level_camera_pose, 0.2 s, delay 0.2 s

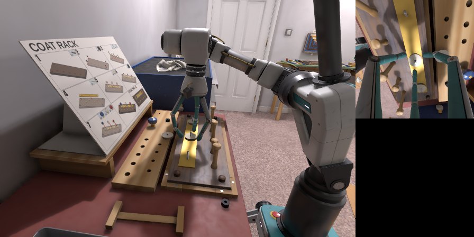R 56 320 563, 0 100 0, -66 0 75, 58, tips 0 -34 199, 29 17 199, -33 19 200. Base. Camera 362, 1 42 91, 100 -3 0
R514580391500600500434500575058t500500500i500500500m500500500 B500500500

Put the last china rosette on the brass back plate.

R499574394500600500443500582055t500501500m503499500
